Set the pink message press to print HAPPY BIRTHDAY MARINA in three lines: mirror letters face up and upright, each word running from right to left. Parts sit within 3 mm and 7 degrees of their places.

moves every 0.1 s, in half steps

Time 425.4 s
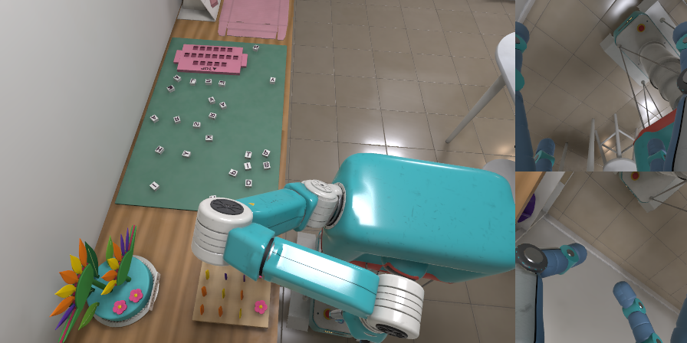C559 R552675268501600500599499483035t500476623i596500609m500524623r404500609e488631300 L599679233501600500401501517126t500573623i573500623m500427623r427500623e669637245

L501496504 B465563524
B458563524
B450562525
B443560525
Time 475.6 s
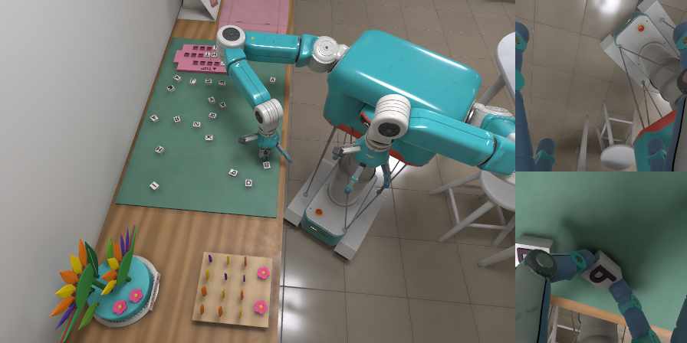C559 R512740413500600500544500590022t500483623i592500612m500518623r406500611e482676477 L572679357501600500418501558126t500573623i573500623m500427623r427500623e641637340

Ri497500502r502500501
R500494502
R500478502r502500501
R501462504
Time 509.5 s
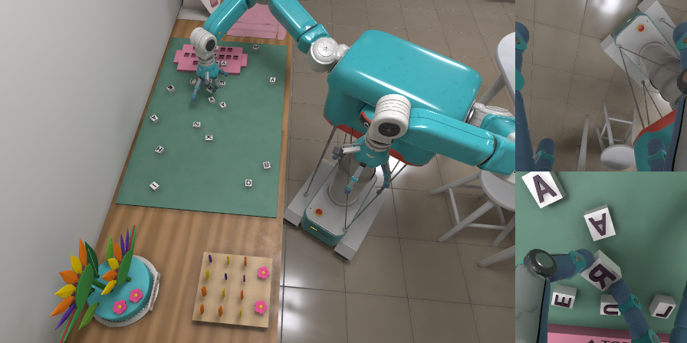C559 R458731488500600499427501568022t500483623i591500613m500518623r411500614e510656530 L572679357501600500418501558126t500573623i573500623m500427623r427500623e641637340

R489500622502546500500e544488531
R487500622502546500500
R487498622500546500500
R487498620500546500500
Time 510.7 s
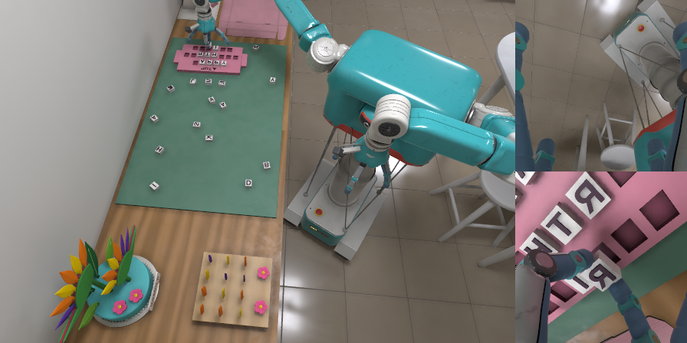C559 R452732554500600500506500600022t500483623i589500614m500518623r412500614e518656536 L572679357501600500418501558126t500573623i573500623m500427623r427500623e641637340

hold
hold
hold
R502504500
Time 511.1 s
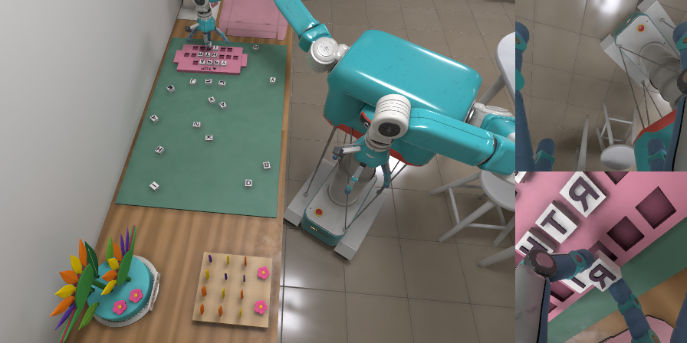C559 R452732554500600500506500600022t500483623i589500614m500518623r412500614e518657536 L572679357501600500418501558126t500573623i573500623m500427623r427500623e641637340

R501512498
R500514498500502500500
R500512500
R500510500
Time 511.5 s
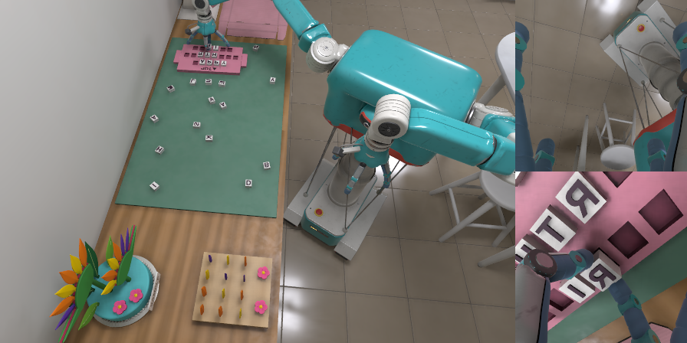C559 R452735554500600500507500600022t500483623i589500614m500518623r412500614e517657536 L572679357501600500418501558126t500573623i573500623m500427623r427500623e641637340

R502508500
hold
hold
hold
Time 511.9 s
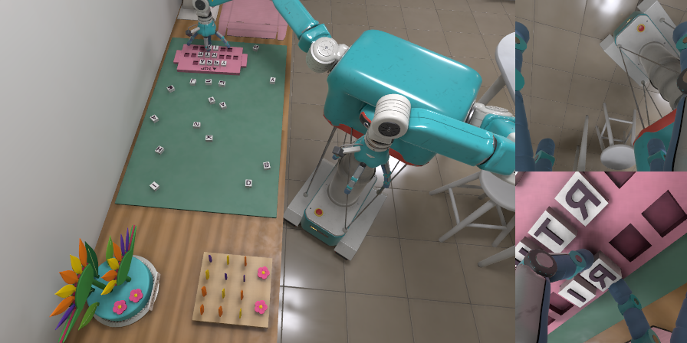C559 R452736554500600500507500600022t500483623i589500614m500518623r412500614e517657536 L572679357501600500418501558126t500573623i573500623m500427623r427500623e641637340

Rt500501499m500498499
Rt500499500m500499500
Rt500498500m500502500
Rt500497500m500503500
Rt500497500m500504500
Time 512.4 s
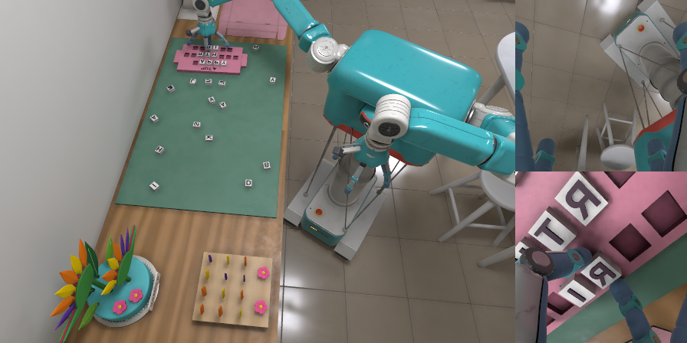C559 R452736554500600500507500600027t500480623i589500614m500520623r412500614e517657536 L572679357501600500418501558126t500573623i573500623m500427623r427500623e641637340

Rt500497500i502500499m500503500r498500499
Ri504500497r495500497
Ri505500496r495500497
R500490500t500498500i505500496m500502500r496500496
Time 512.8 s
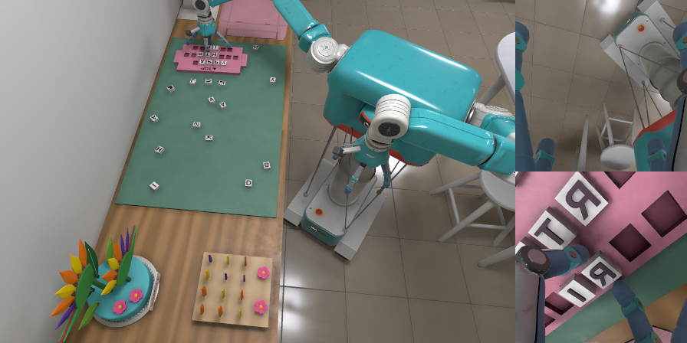C559 R452736554500600500507500600031t500478623i593500611m500522623r406500611e517657536 L572679357501600500418501558126t500573623i573500623m500427623r427500623e641637340

R500474502
R504468491r498500498
R510474471r498500498
R516486445r498500498
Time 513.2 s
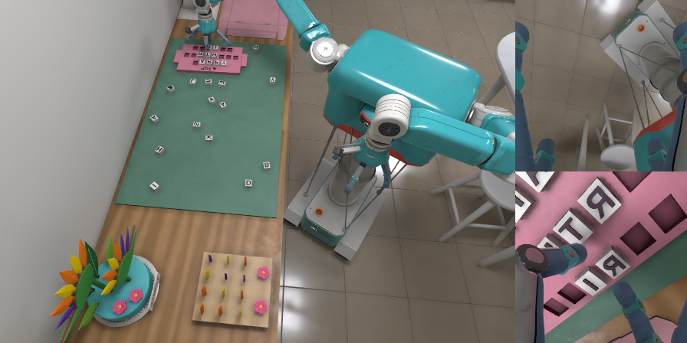C559 R453731550500600500507500600035t500476623i596500609m500524623r407500611e519655537 L572679357501600500418501558126t500573623i573500623m500427623r427500623e641637340

R524494418r498500498e528480508
R529498397r498500498e526482506
R533498386r498500498
R534498383
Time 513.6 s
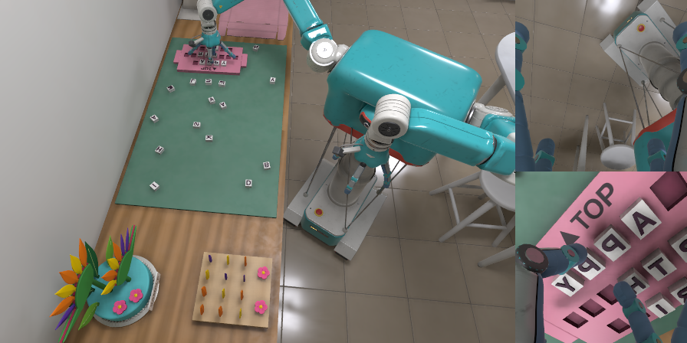C559 R459731527499600501507499600035t500476623i596500609m500524623r409500613e524651537 L572679357501600500418501558126t500573623i573500623m500427623r427500623e641637340

R534496383r498500498
R532496384498498499500
R532498384
R532498384r496500497e474504487
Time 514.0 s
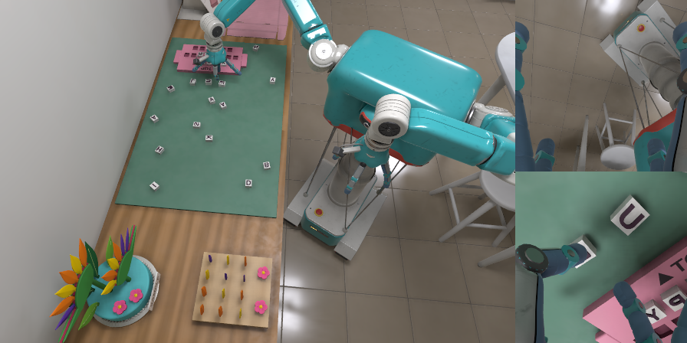C559 R465731505500600500506500600035t500476623i596500609m500524623r410500614e523648535 L572679357501600500418501558126t500573623i573500623m500427623r427500623e641637340

R532498384e468510485
R532496384e460514478
R534498383500500500500r497500497
R532496384r497500497
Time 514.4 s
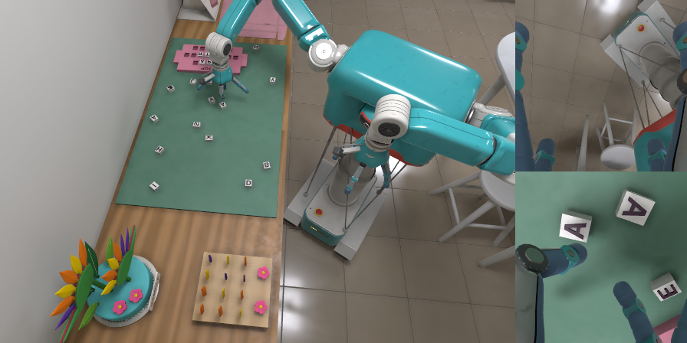C559 R472731476500600500505500600035t500476623i596500609m500524623r407500611e514650530 L572679357501600500418501558126t500573623i573500623m500427623r427500623e641638340

R532496384r497500497
R532496384500498500500
R532498384
R534498383
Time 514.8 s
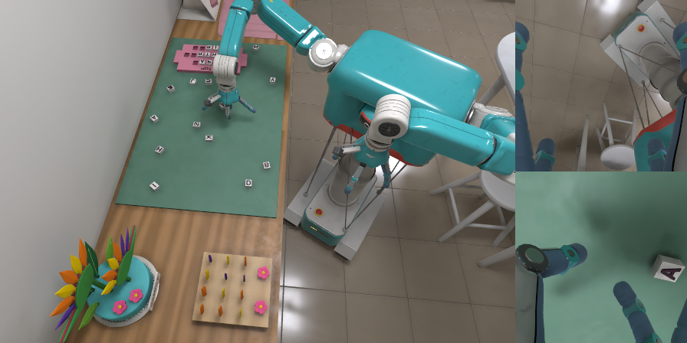C559 R479731450500600501504499600035t500476623i596500609m500524623r407500611e500658519 L572679357501600500418501558126t500573623i573500623m500427623r427500623e641637340

R534496383
R532496384
R532496384e449540395
R532496384498498500500
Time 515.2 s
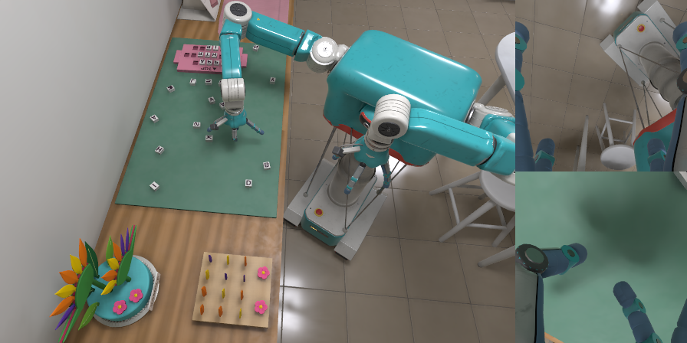C559 R486731425500600500504500600035t500476623i596500609m500524623r407500611e487669499 L572679357501600500418501558126t500573623i573500623m500427623r427500623e641637340

R532496384
R535498385
R533498386
R532498390500498500500
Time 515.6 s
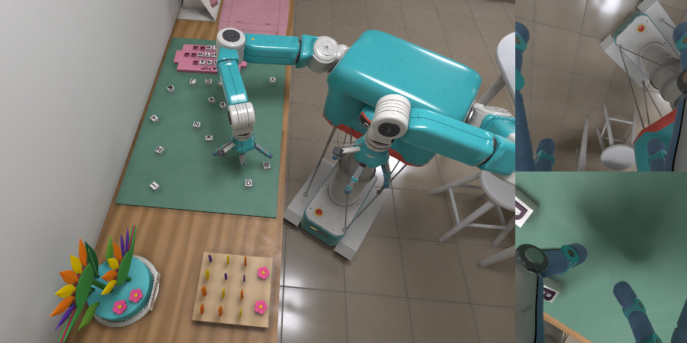C559 R493731400500600500504500600035t500476623i596500609m500524623r407500611e482675474 L572679357501600500418501558126t500573623i573500623m500427623r427500623e641637340

R530496399
R526498418
R517502443
R511504467
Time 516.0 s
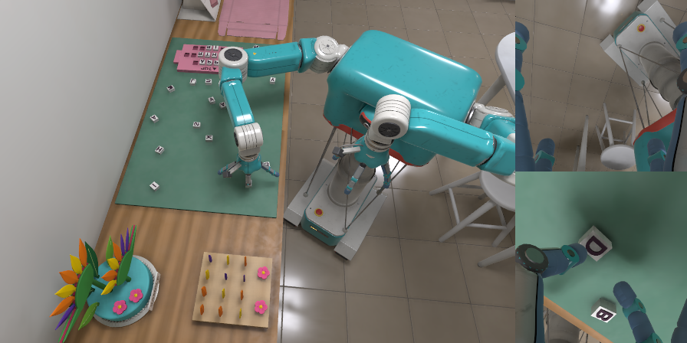C559 R497732383500600500503500600035t500476623i596500609m500524623r407500611e485679455 L572679357501600500418501558126t500573623i573500623m500427623r427500623e641637340

R505502486
R501498498
hold
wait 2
R498514500
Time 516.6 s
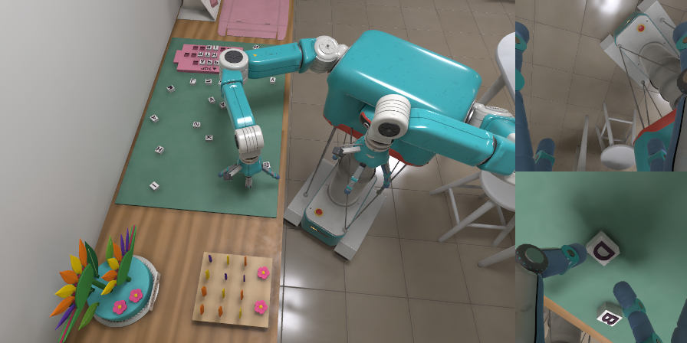C559 R497732382500600500503500600035t500476623i596500609m500524623r407500611e485679453 L572679357501600500418501558126t500573623i573500623m500427623r427500623e641637340

R494532499
R496536501
R500530502t500505500m500495500
R502516501m500494500
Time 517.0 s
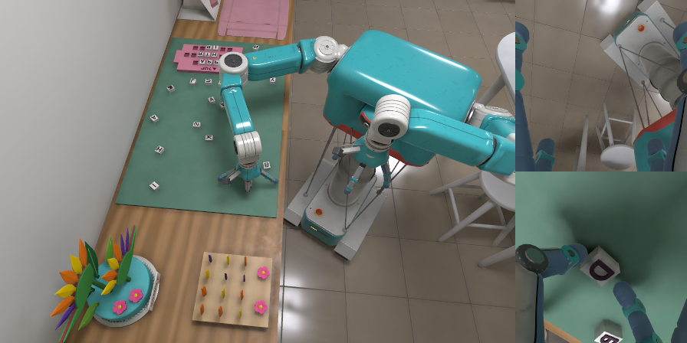C559 R496739382500600500503500600033t500477623i596500609m500523623r407500611e485682453 L572679357501600500418501558126t500573623i573500623m500427623r427500623e641637340

Rt500505500
Rt500505500m500494500
Rt500505500m500494500
Rt500502499m500496498r497500498
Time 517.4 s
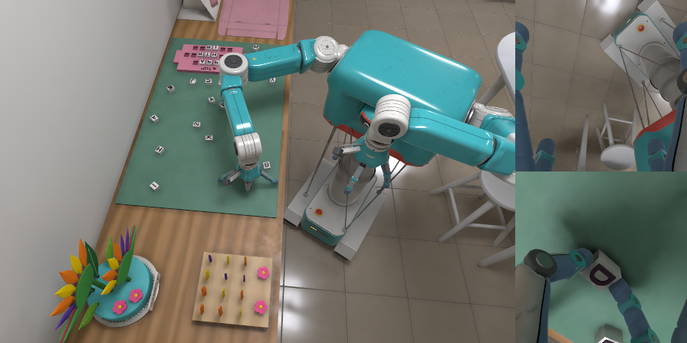C559 R496740382500600500503500600022t500482624i596500609m500518624r407500611e485683453 L572679357501600500418501558126t500573623i573500623m500427623r427500623e641637340

Rt500502498i497500503m500496497r499500499
Ri496500503
Ri495500504r502500501
Rm500497499r503500503
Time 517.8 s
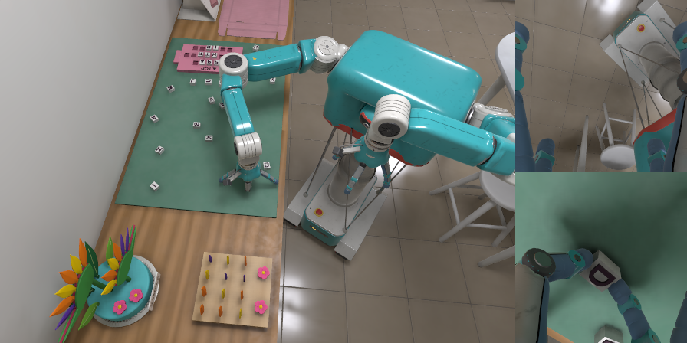C559 R496740382500600500503500600022t500482623i592500612m500517623r407500611e485683453 L572679357501600500418501558126t500573623i573500623m500427623r427500623e641637340

Ri498500502r504500503
R500494502
R500480502
R501462504i500500499
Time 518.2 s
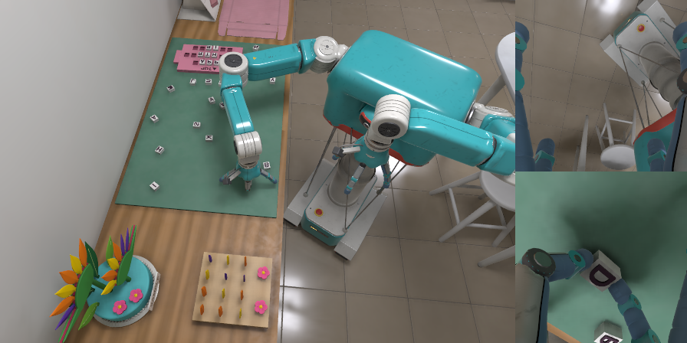C559 R496738382500600500503500600022t500482623i590500614m500518623r411500614e485682453 L572679357501600500418501558126t500573623i573500623m500427623r427500623e641637340

R498454519
R493458543
R486474573i499500501
R481490597
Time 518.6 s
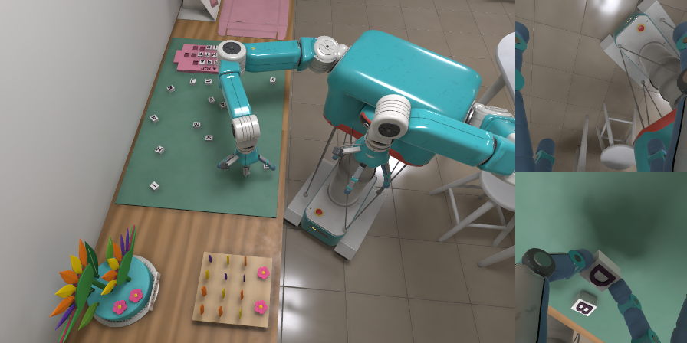C559 R494731393500600500503500600022t500482623i590500613m500518623r411500614e483678462 L572679357501600500418501558126t500573623i573500623m500427623r427500623e641637340

R479498612500502500500
R478498618
R478498618e512468621
R478498618e524460620
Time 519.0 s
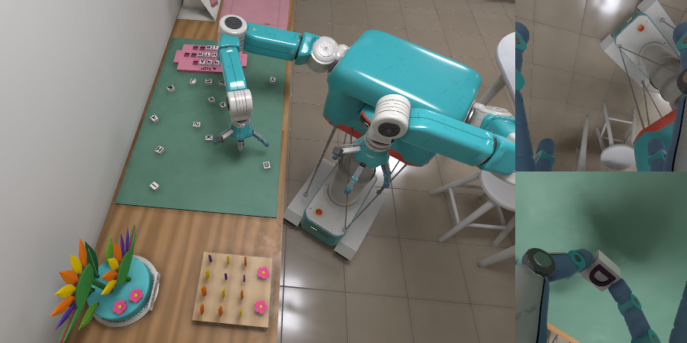C559 R489731418499600499504501600022t500482623i589500614m500518623r411500614e483673487 L572679357501600500418501558126t500573623i573500623m500427623r427500623e641637340

R479498620
R477498620
R476498618500502498500
R478498618
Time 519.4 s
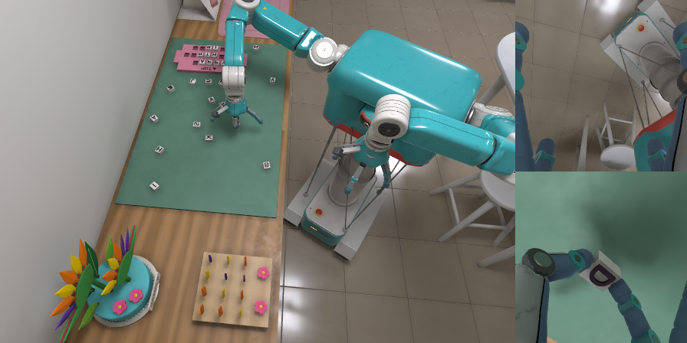C559 R485731444500600499504501600022t500482623i589500614m500518623r411500614e493663511 L572679357501600500418501558126t500573623i573500623m500427623r427500623e641637340

R478498618
R476498618
R476498618e578458560
R478498618502502500500e576466552
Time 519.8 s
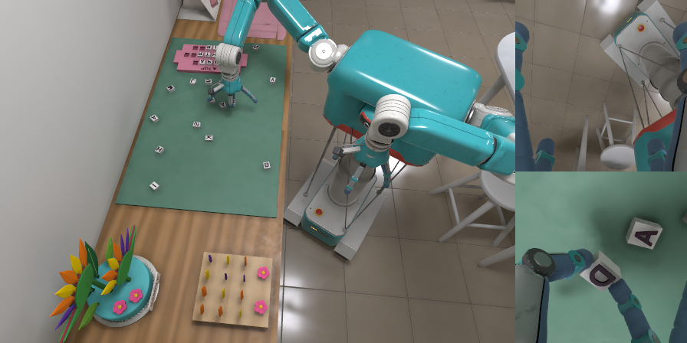C559 R480731470500600500505500600022t500482623i589500614m500518623r411500614e510652527 L572679357501600500418501558126t500573623i573500623m500427623r427500623e641637340

R478498618e572472543
R478498618e566476536
R476498618500500502500
R476498618
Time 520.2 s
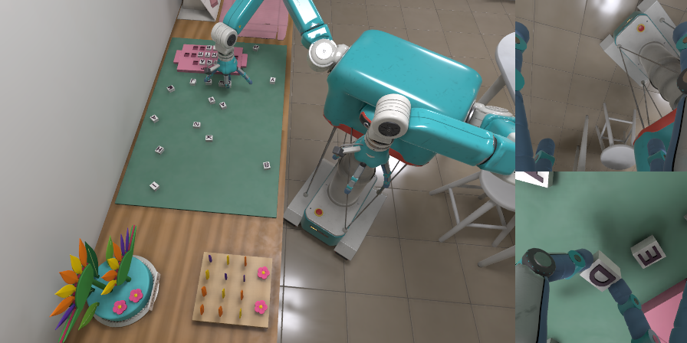C559 R475731495500600500506500600022t500482623i589500614m500518623r411500614e524647535 L572679357501600500418501558126t500573623i573500623m500427623r427500623e641637340

R476498618
R476498618
R478500618e525510519
R478500616
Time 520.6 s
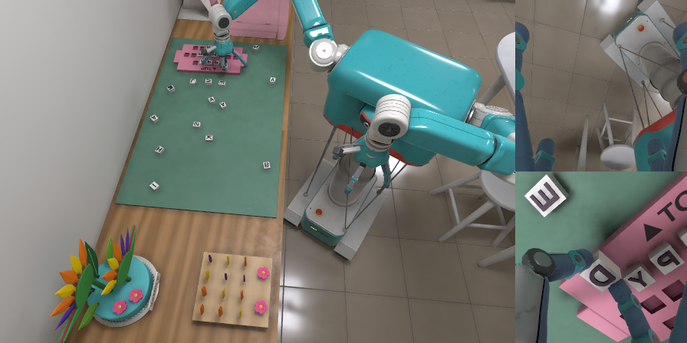C559 R470731521500600500506500600022t500482623i589500614m500518623r411500614e532646539 L572679357501600500418501558126t500573623i573500623m500427623r427500623e641637340

R480500607500500500500
R481500595
R486502573
R491506549
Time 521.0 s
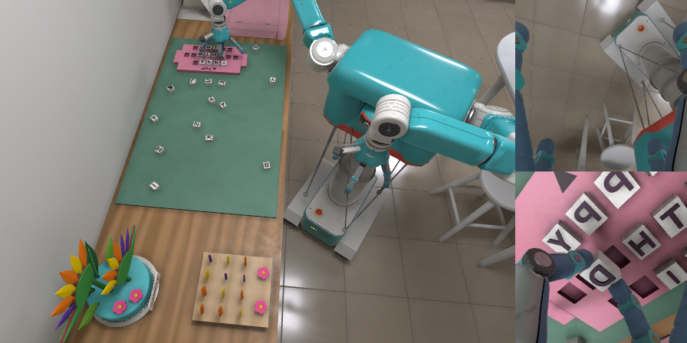C559 R467732539500600499506501600022t500482623i589500614m500518623r411500614e533649541 L572679357501600500418501558126t500573623i573500623m500427623r427500623e641637340

R496504526
hold
hold
hold
R498504499
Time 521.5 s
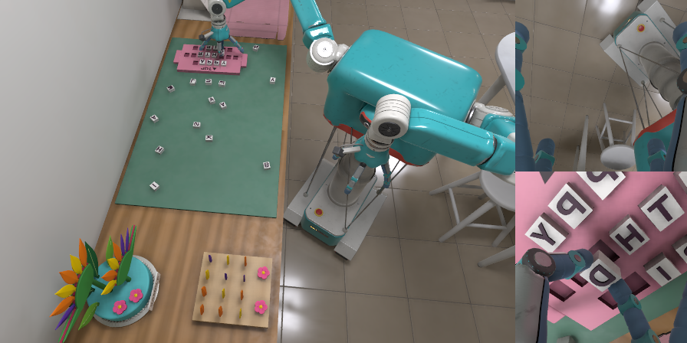C559 R467732541500600500506500600022t500482623i589500614m500518623r411500614e532650541 L572679357501600500418501558126t500573623i573500623m500427623r427500623e641637340

R498510499
R498512499
R500510500
R500508502
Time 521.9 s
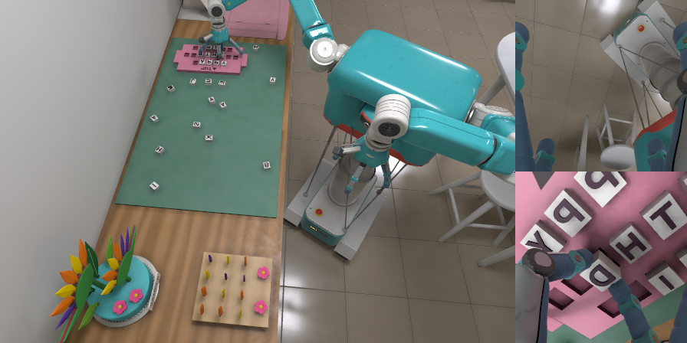C559 R466735541500600500506500600022t500482623i589500614m500518623r411500614e531650541 L572679357501600500418501558126t500573623i573500623m500427623r427500623e641637340

R500508500
R500504500
hold
hold
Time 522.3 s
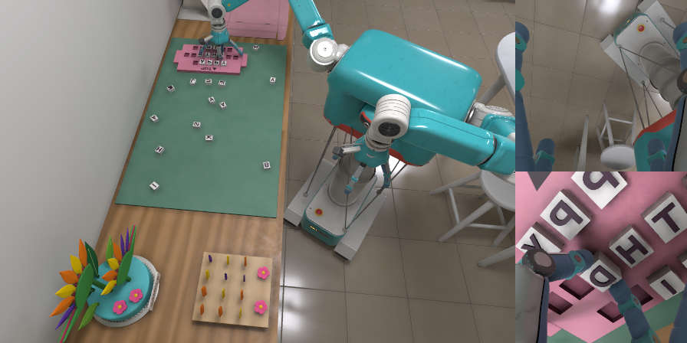C559 R466736541500600500506500600022t500483623i589500614m500518623r411500614e530651541 L572679357501600500418501558126t500573623i573500623m500427623r427500623e641637340

R500492500
R500486500
R502488501
Re505504503
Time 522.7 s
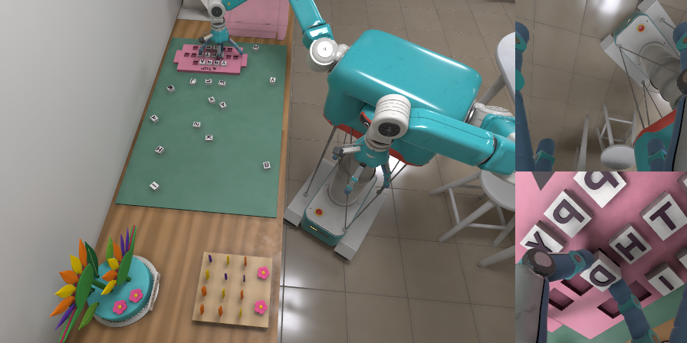C559 R466734541500600500506500600022t500482623i589500614m500518623r411500614e531650541 L572679357501600500418501558126t500573623i573500623m500427623r427500623e641637340

hold
hold
R500500500500502500500
R499502502
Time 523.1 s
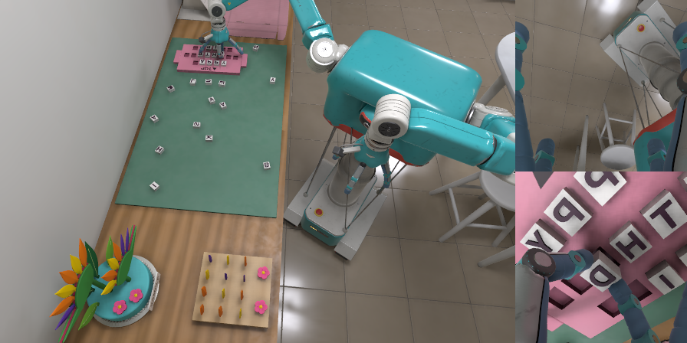C559 R466735541500600500506500600022t500482623i589500614m500518623r411500614e531651541 L572679357501600500418501558126t500573623i573500623m500427623r427500623e641637340

R499506502
R500508500
hold
hold
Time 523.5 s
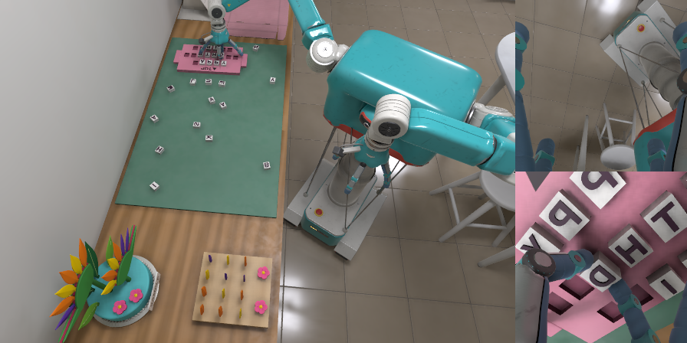C559 R466736541500600500507500600022t500482623i589500614m500518623r411500614e530651541 L572679357501600500418501558126t500573623i573500623m500427623r427500623e641637340

hold
R502498501
hold
R502500501
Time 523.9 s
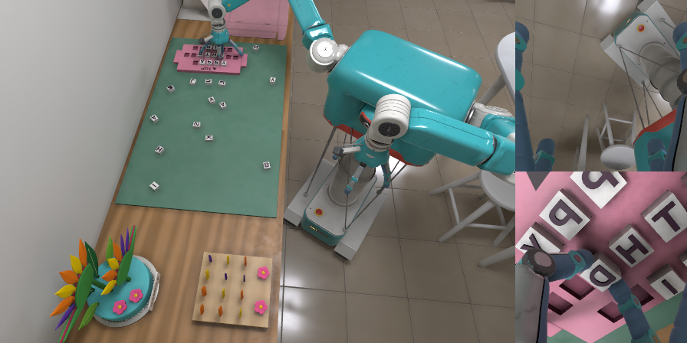C559 R466736541500600500506500600022t500482623i589500614m500518623r411500614e531651541 L572679357501600500418501558126t500573623i573500623m500427623r427500623e641637340

hold
R500500502
hold
hold
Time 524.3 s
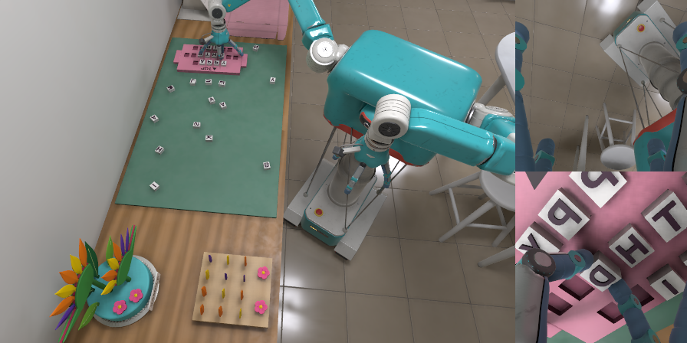C559 R466737541500600500506500600022t500482623i589500614m500518623r411500614e530651541 L572679357501600500418501558126t500573623i573500623m500427623r427500623e641637340

Rt500501500
Rm500499500
Rt500499500m500501500
Rt500498500m500503500
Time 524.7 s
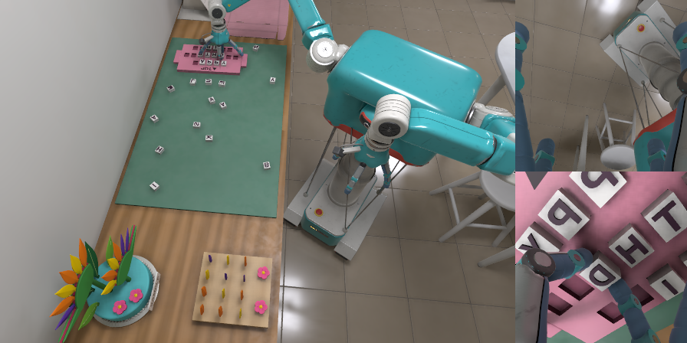C559 R466737541500600500506500600024t500481623i589500614m500518623r411500614e531651541 L572679357501600500418501558126t500573623i573500623m500427623r427500623e641637340

Rt500497500m500504500
hold
hold
hold
R500496500t500499500m500502500
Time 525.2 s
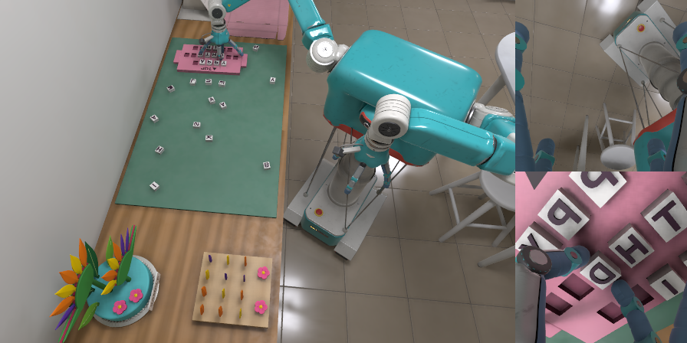C559 R466736541500600500506500600030t500479623i589500614m500522623r411500614e531651541 L572679357501600500418501558126t500573623i573500623m500427623r427500623e641637340

R500482500
R500466502t500498500m500502500
R502456501i503500498r497500498
R502454501i505500496r495500496
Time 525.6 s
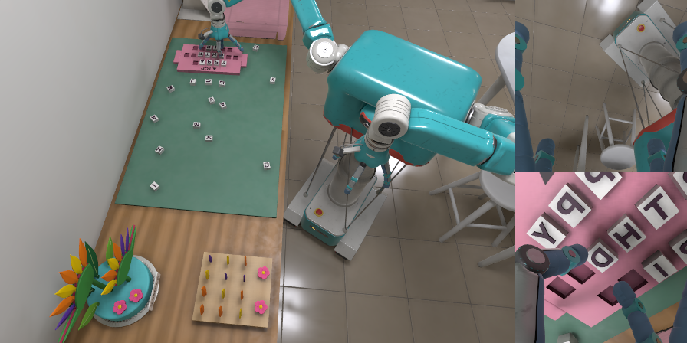C559 R466730541500600500507500600033t500477623i591500613m500524623r409500613e532650541 L572679357501600500418501558126t500573623i573500623m500427623r427500623e641637340

R502462500t500499500i505500496r495500496
R500472500i504500496r496500497
R500484500
Ri502500498r499500499
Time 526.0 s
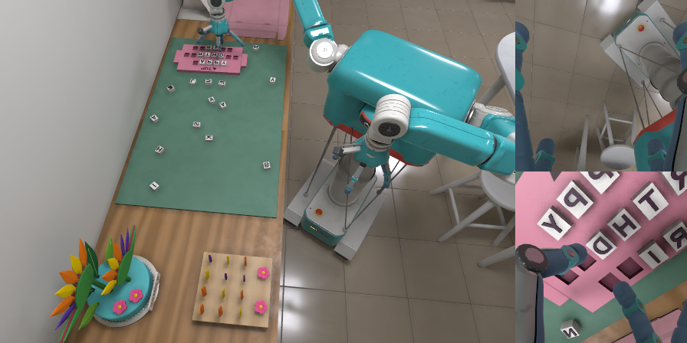C559 R466725541500600500507500600034t500476623i595500609m500524623r404500609e534648541 L572679357501600500418501558126t500573623i573500623m500427623r427500623e641637340

hold
hold
Rr497500498 B503500504
B510500517
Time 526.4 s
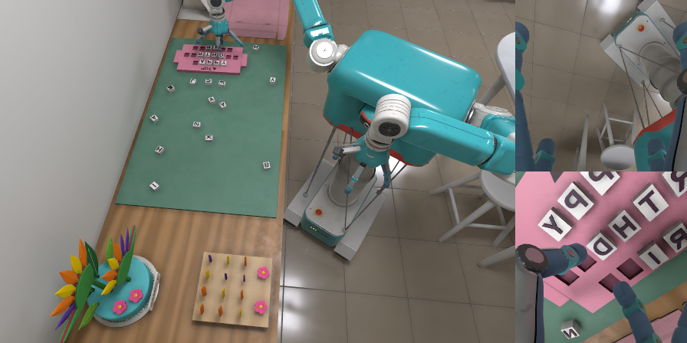C559 R466725540500600500506500600034t500476623i596500608m500524623r405500610e534648540 L572679357501600499418501557126t500573623i573500623m500427623r427500623e640637339

Rr498500498 B520501536
B529501552
R498496492 L501500494 B535501562
B537502567
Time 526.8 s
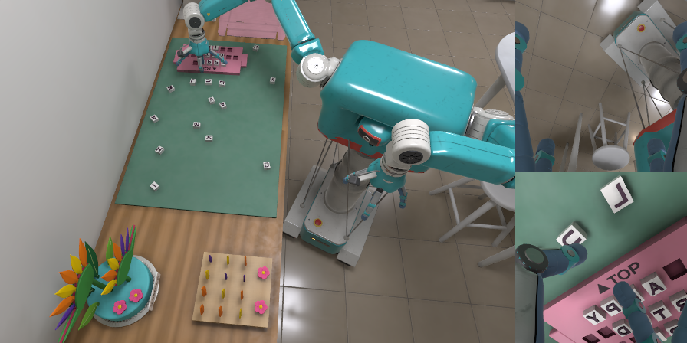C559 R446725503500600500491500600034t500476623i596500608m500524623r404500609e516648518 L579679338501600500410501544126t500573623i573500623m500427623r427500623e648637333

R500498498 L502498500 B535503563
B529504550
R501498504 B521506529
L499496506 B511507504
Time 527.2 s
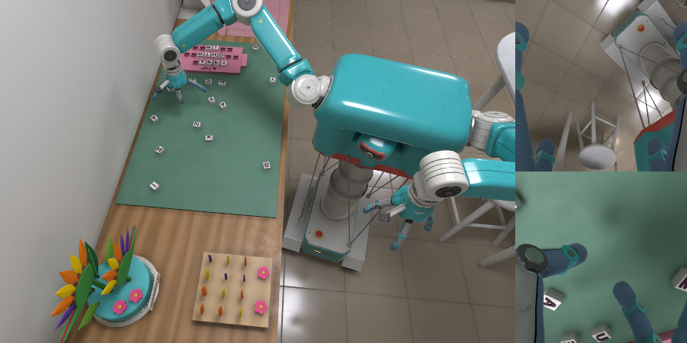C559 R432725466500600500476500597034t500476623i596500608m500524623r404500609e497648488 L588679323501600500405501530126t500573623i573500623m500427623r427500623e659637328

R503498512 L498496509 B496508500
L500494510 B479508517
R502496508 L504494509 B467505547
R501496498 B464503564
